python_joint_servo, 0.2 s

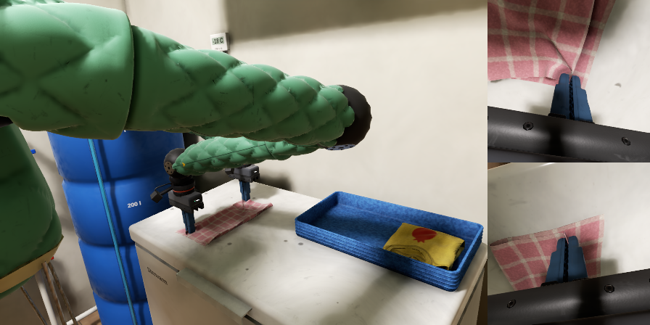R joints 75 13 -109 106 -112 74 -81, 558 144 16, 0 0 -100, 1 100 0, 2. L joints 82 33 -111 88 -97 64 -122, 816 155 17, -1 0 -100, 0 100 0, 2. Torso joints 833. Base. Camera 54 -635 504, 66 68 -31, 69 -72 -10
right.servo_j([1.308, 0.234, -1.894, 1.857, -1.948, 1.290, -1.415])
right.gripper.move(0.002)
left.servo_j([1.435, 0.582, -1.945, 1.538, -1.686, 1.120, -2.131])
left.gripper.move(0.002)
torso.move(0.833)
base.move(0.000, 0.000, 0.000)

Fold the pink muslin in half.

right.servo_j([1.305, 0.257, -1.885, 1.879, -1.966, 1.261, -1.414])
right.gripper.move(0.004)
left.servo_j([1.450, 0.569, -1.959, 1.544, -1.704, 1.148, -2.108])
left.gripper.move(0.005)
